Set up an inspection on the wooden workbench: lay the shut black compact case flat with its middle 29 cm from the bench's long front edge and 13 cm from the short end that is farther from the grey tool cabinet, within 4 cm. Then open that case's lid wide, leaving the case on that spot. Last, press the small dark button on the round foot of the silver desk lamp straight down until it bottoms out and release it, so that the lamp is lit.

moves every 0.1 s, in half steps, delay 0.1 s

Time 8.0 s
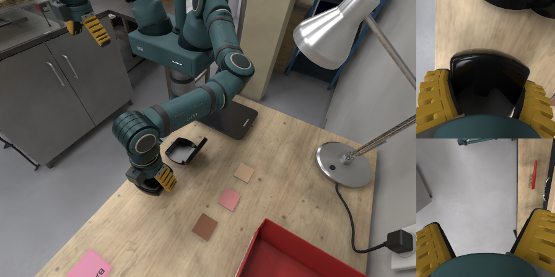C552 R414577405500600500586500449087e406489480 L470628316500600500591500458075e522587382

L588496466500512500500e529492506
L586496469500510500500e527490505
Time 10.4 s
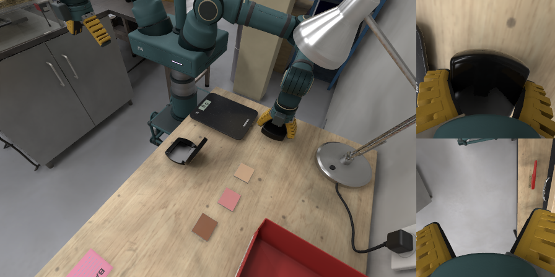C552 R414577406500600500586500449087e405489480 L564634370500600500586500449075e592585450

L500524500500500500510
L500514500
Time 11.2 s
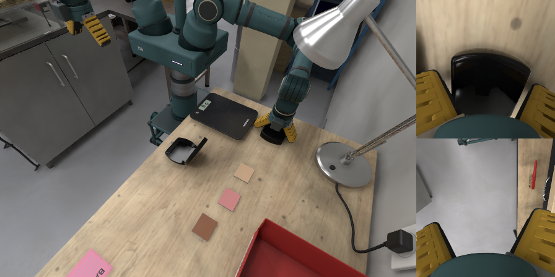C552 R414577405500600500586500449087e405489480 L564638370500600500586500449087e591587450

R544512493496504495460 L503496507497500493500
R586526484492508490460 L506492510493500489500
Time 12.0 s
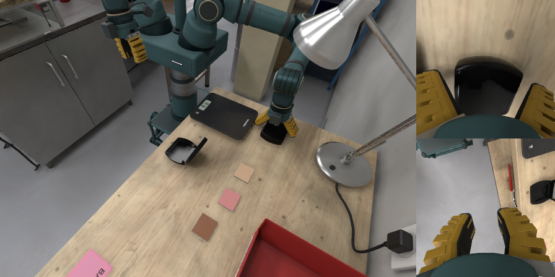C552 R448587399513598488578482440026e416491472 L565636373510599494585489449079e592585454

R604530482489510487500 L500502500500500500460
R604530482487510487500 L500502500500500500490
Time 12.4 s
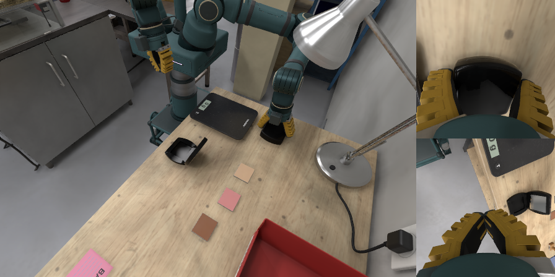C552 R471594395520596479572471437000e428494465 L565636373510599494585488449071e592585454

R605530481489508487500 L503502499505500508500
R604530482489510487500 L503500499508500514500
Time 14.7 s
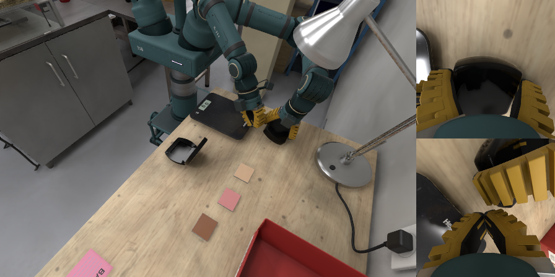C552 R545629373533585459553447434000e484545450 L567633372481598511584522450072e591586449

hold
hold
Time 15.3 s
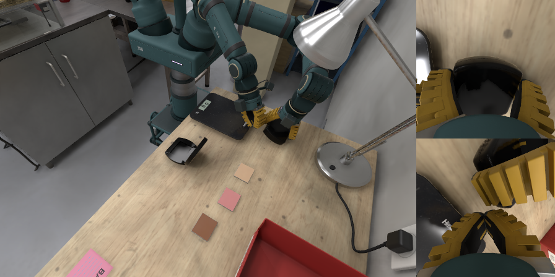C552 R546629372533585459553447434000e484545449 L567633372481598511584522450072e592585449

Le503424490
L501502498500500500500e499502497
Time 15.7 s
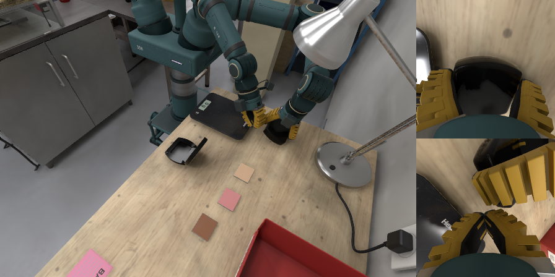C552 R545629372533585459553447434000e484545449 L567633372481598510584521450071e592576449

L500504500502500501490
L500504500502500501490
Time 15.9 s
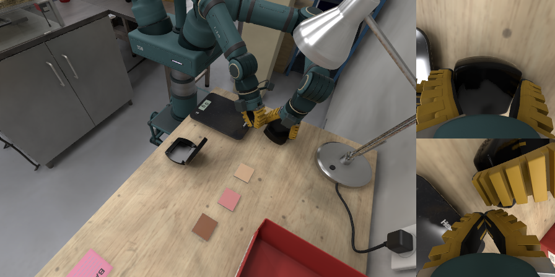C552 R546629372533585459553447434000e484545449 L567633372482598511584521450071e592578449

hold
R500500500
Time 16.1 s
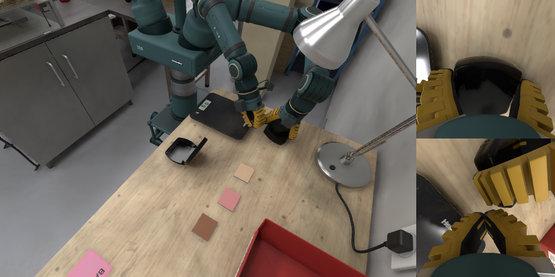C552 R546629372533585459553447434000e484545449 L567633371481598511584522450071e592578449

R497500501
R493502503502500501500e491498492
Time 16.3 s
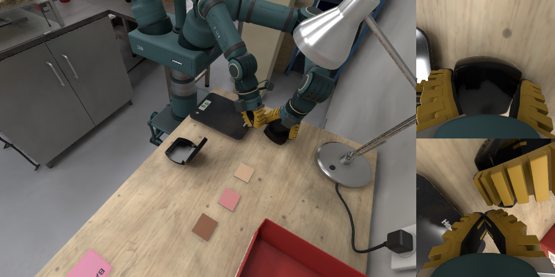C552 R545629372533585459553447434000e484545449 L567633371481598511584522450071e592578449

R491502507503500502500e483494490
R489500507505502503500e479492488
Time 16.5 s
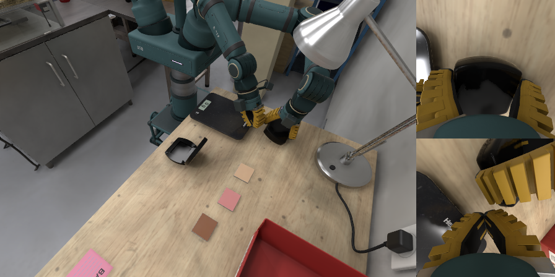C552 R545629373533585459553448434000e483544449 L567633371481598511584522450071e592578449

R489496507e476488486
R487494506503500502500e471488483
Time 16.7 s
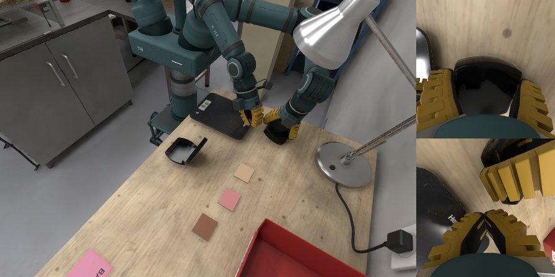C552 R544629374532586461554449432000e481543448 L567633371481598511584522450071e592578449

R489490507e467486481
R491484504e466486482
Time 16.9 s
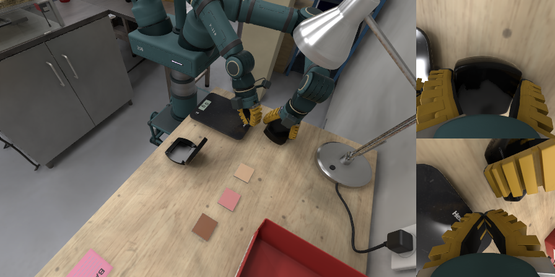C552 R542628375531587461554450432000e478542446 L567633371481598511584522450071e592578449

R493482503e470488484
R496480502498500499500e469488486
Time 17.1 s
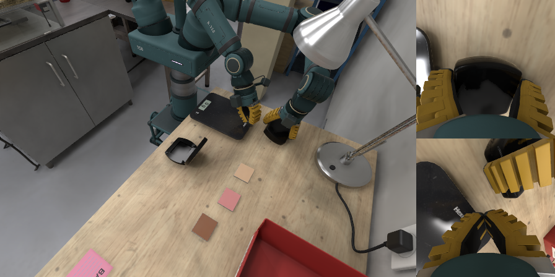C552 R541626375531587461554450432000e474540444 L567633371481598511584522450071e592578449

R497476501495498497500e470486487
R498478499e471490490
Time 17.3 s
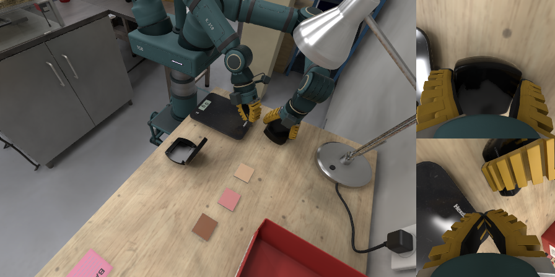C552 R541624375532586460554449433000e471539443 L567633371481598511584522450071e592578449

R501484498497500498500e482496492
R501490498
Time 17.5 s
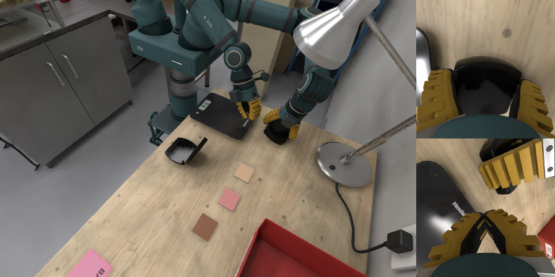C552 R541621375533585459554448434000e468538441 L567633371481598511584522450071e592578449

R500496500
hold
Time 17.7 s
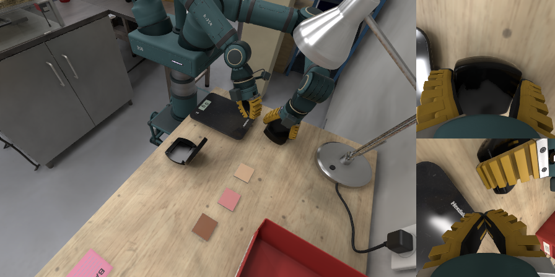C552 R541621375533585459553447434000e467537441 L567633371481598511584522450071e592578449

hold
R508512495 L499508502
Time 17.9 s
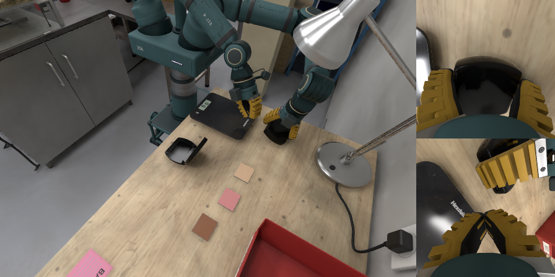C552 R541621375533585459553447434000e467537441 L567633371481598511584522450071e592578449

R514522492 L499510502501500503500
R515528490 L499512502
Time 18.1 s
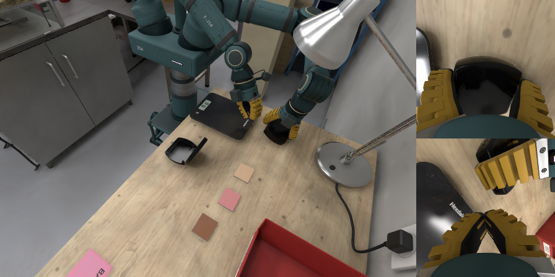C552 R542622375533585459553447434000e468538441 L567633372482598511584521450071e592578449

R515528490 L499514502502502504500
R515528490 L496516502
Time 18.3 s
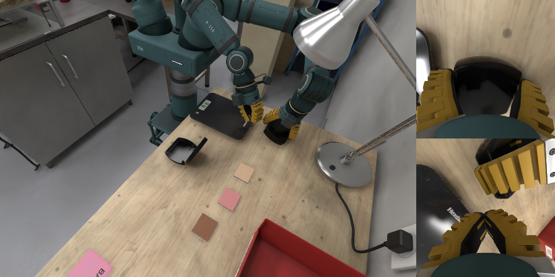C552 R543625374533585459553447434000e469542440 L567633372482598510584521450071e592578449

R517526491500498500500 L496518502504502505500
R510516494
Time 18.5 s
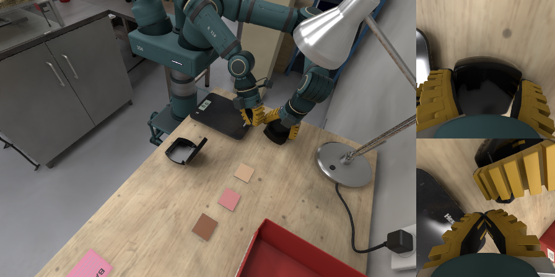C552 R545628373533585459554447434000e471546440 L567633372482598510584521450072e592578449

hold
L498514503502500504500
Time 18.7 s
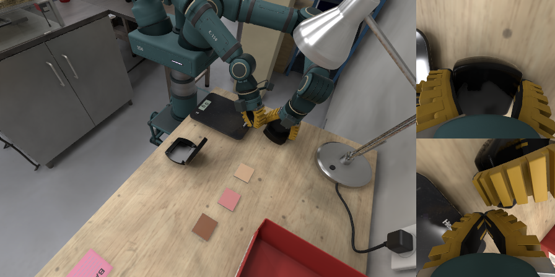C552 R545629372533585459554447434000e471548439 L567633372481598511583522449072e592579449

hold
R501502498 L499514502
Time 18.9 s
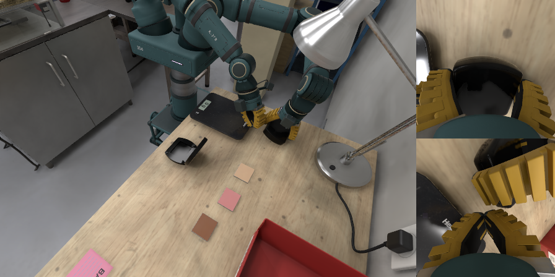C552 R545629372533585459554447434000e471548439 L567633372481598511583522449072e592579449

R505510496
R510520494
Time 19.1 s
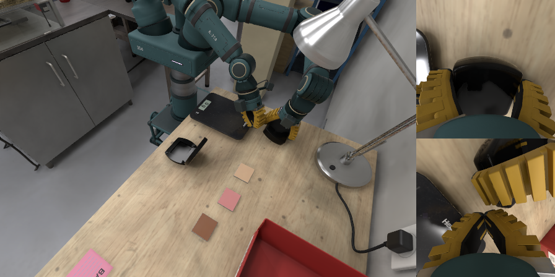C552 R545629372533585459554447434000e471548439 L567633372481598511583522449072e592579449

R511518493 L500514500
R510510494
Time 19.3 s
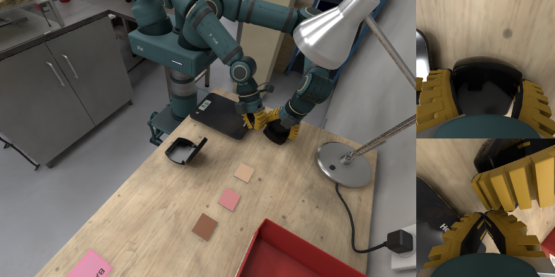C552 R547632372533585459554447434000e472551439 L567633372481598511583522449072e592579449

R509506493
R509504496 L502512501502500504500
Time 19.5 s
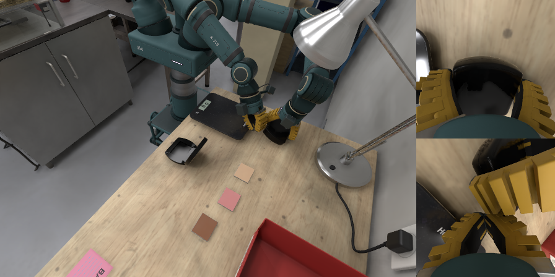C552 R547632371533585459554447434000e473553439 L567633372481598511583522450072e592579449

L502512501507500509500
R507504497 L502510501508502514500
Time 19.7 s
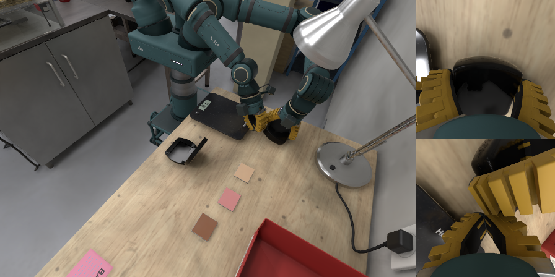C552 R548632371533585459554447434000e473553439 L567633372481597511584522450072e592579449

L500508500510502518500
L500506500512502519500
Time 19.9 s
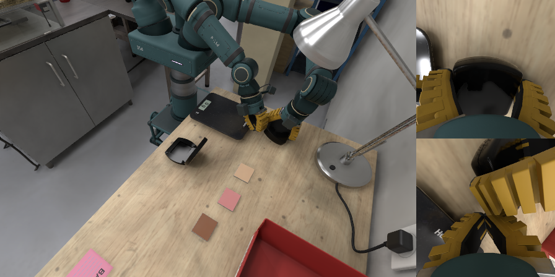C552 R548632371534585459554447435000e473553439 L567633371477596513583527450072e592579448

L500508500
L499512502505500508500
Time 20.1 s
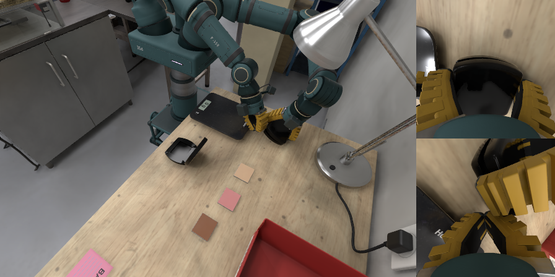C552 R548632371534585459554447434000e473553439 L567632371471594517581533451072e592580447

hold
hold
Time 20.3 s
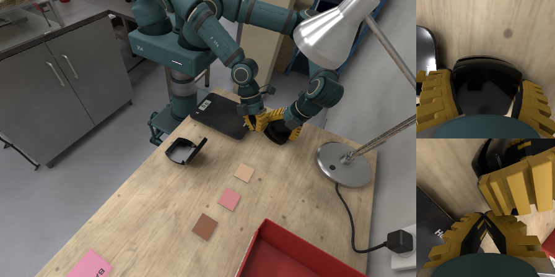C552 R548632371534585459554447435000e473553439 L568632371471594517581534452072e592580447

L500508500508502514500
L503504499513502524500
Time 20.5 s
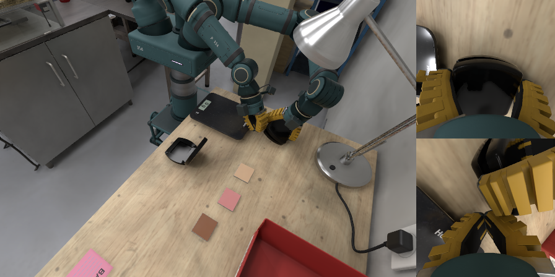C552 R548632371533585459554447435000e473554439 L568632371470594517581534452072e592580447

L503502499516502528500
R503502499 L502500501517502526500
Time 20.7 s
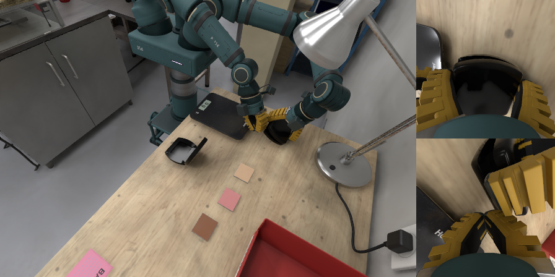C552 R548632371533585459554447434000e473554439 L568631371462590522577544454072e591581445

R498496503 L499502502512502519500e494502483
R495488504501498498500 L496504502507502511500e497492489
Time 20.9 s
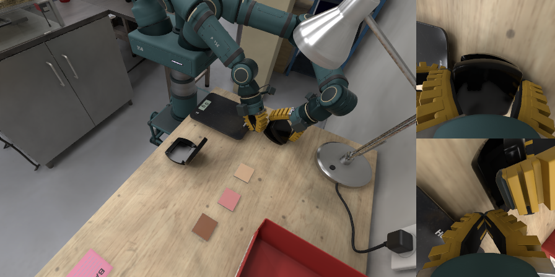C552 R548632371533585459554447434000e473553439 L569631371455585526573552456072e590582442

R499478502499486497500 L496506502505500508500
R507472497496472495500 L498506499503500507500
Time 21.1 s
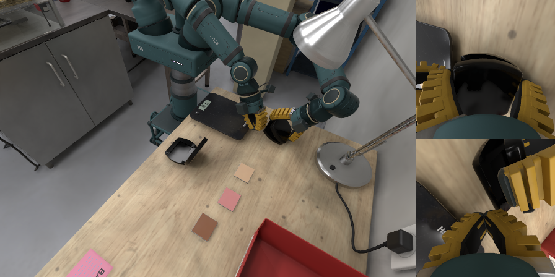C552 R547631372535585460555447435000e472551439 L568630371453584528571555457072e590580441

R518476490496466495500 L500506500505500508500e498500496
R525486485496464495500 L500506500505500508500
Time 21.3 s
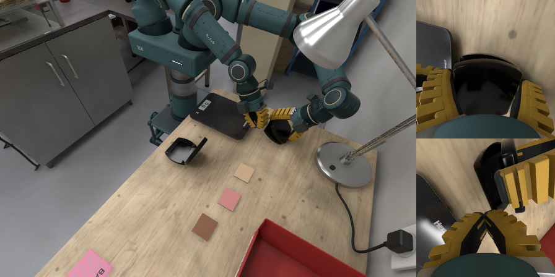C552 R548627371541583463561444443000e469551437 L569630371451582529570557457072e590580441

R525498485496470495500 L500506500505500508500e498492492
R522502487496476495500 L500506500505500508500
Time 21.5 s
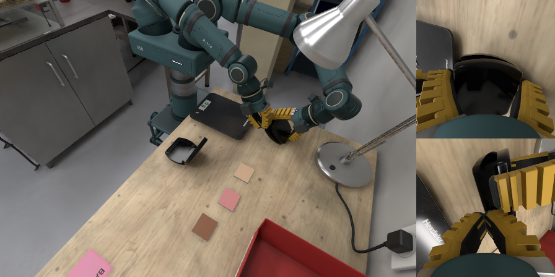C552 R551626369547582467567443452000e467555435 L569630371449581530569559458072e590580440

R513506494 L503502499506500510500e496492484
R509510496 L501502498508502514500
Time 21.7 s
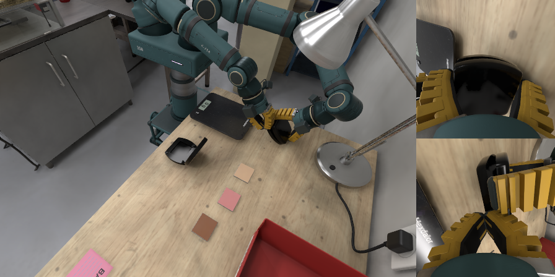C552 R552626368550581470569441458000e466560434 L569630370447579531568561460072e589579439

R504518500 L500500500509502517500e493498484
R498524503 L497498501509502517500
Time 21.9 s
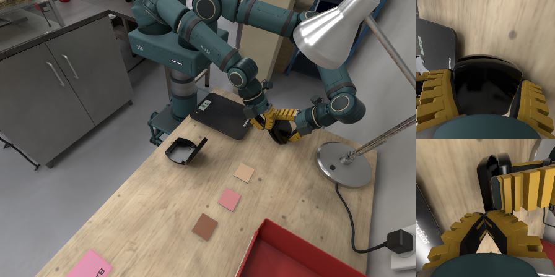C552 R553626368551581470569441459000e466561434 L570630370444576533565565462072e589578437

R498532503502500501500 L496498500507504516500e493498484
R500532504 L495498501506504513500
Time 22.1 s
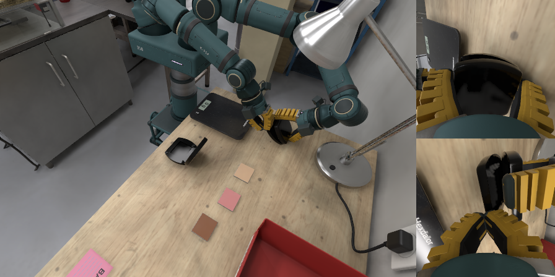C552 R552628368551581470569441459000e465561434 L570629370440572535563569464072e588578435

R502532504 L492500502504504509500e496490491
R504530505 L489502503
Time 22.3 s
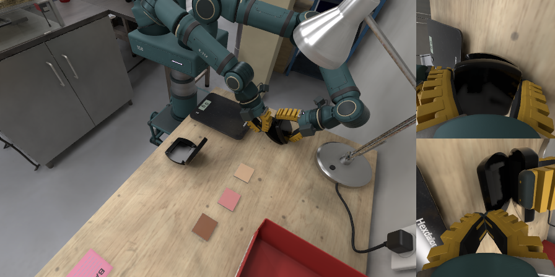C552 R551630369551581470569441459000e464562433 L571629370439570536561571465072e588577434

R507524504500500500500 L486502503
R510518503
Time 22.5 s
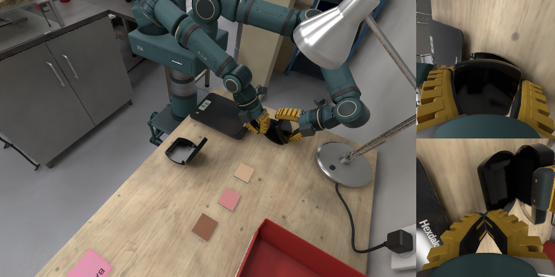C552 R550633369551581470570441459000e464563433 L570629370439570536561571466072e587575434

hold
hold
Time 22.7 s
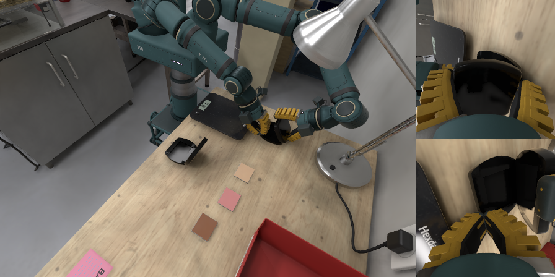C552 R551634369551581470570441459000e465564433 L569629370438569537559572465072e587575434

hold
L497504501501500503510
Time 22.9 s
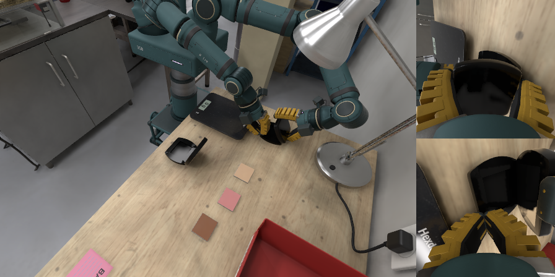C552 R551634369551581470570441459000e465564433 L569629370438569537559572465071e587575434

hold
hold
hold
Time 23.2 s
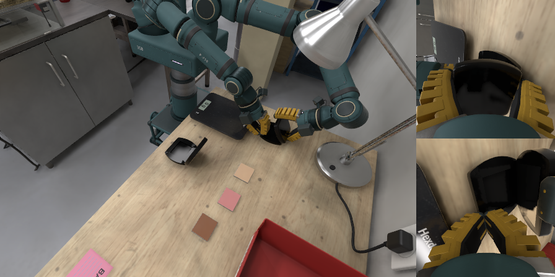C552 R551634369551581470570441459000e465564433 L569629370438569537559573465074e587576434

hold
R501502498
